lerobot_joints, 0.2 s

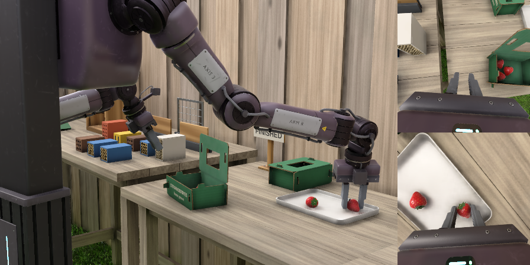R joints 36 12 30 44 -6 -77 -67, 594 -438 23, 13 12 -99, 66 -75 0, 33. L joints -22 -9 1 125 -23 -74 -5, 426 137 131, 46 -20 -87, -40 -92 0, 22. Torso joints 815. Base. Camera -759 -1068 480, 74 65 -18, 66 -75 0
{"right_j1.pos": 35.6, "right_j2.pos": 11.9, "right_j3.pos": 29.8, "right_j4.pos": 44.0, "right_j5.pos": -5.7, "right_j6.pos": -77.4, "right_j7.pos": -67.0, "right_grip.pos": 30, "left_j1.pos": -22.3, "left_j2.pos": -9.3, "left_j3.pos": 0.6, "left_j4.pos": 124.8, "left_j5.pos": -23.3, "left_j6.pos": -74.4, "left_j7.pos": -5.5, "left_grip.pos": 20, "t1.pos": 814.7, "forward.pos": 0.0, "left.pos": 0.0, "turn_left.pos": 0.0}

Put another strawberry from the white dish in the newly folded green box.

{"right_j1.pos": 34.7, "right_j2.pos": 11.1, "right_j3.pos": 30.2, "right_j4.pos": 48.9, "right_j5.pos": -6.0, "right_j6.pos": -81.1, "right_j7.pos": -66.5, "right_grip.pos": 29, "left_j1.pos": -22.4, "left_j2.pos": -9.4, "left_j3.pos": 0.7, "left_j4.pos": 124.9, "left_j5.pos": -23.4, "left_j6.pos": -74.4, "left_j7.pos": -5.5, "left_grip.pos": 20, "t1.pos": 814.8, "forward.pos": -0.2, "left.pos": -0.1, "turn_left.pos": 0.0}
